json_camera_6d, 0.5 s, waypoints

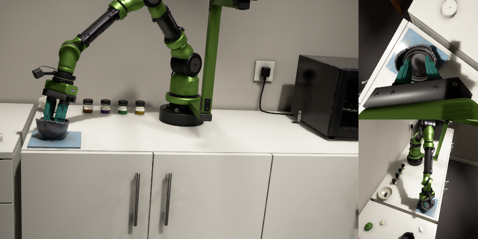R -382 9 1402, -25 97 0, -82 -21 53, 37. Camera 463, 8 -96 -26
{"arm": {"position": [-0.382, 0.009, 1.402], "rotation": [-0.512, -0.127, -0.849, -0.823, -0.211, 0.528], "gripper": 0.037}}

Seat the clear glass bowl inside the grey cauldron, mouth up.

{"arm": {"position": [-0.382, 0.010, 1.403], "rotation": [-0.509, -0.131, -0.850, -0.822, -0.218, 0.526], "gripper": 0.022}}
